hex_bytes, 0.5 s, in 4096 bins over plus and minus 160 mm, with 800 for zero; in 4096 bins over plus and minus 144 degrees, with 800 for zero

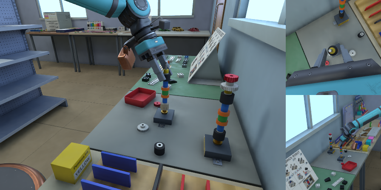R 69 182 536, 44 86 -27, -53 0 -85, 44. Camera 351, -1 43 90, 100 2 0

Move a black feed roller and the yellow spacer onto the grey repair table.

86A7F67587FB7FE805C81
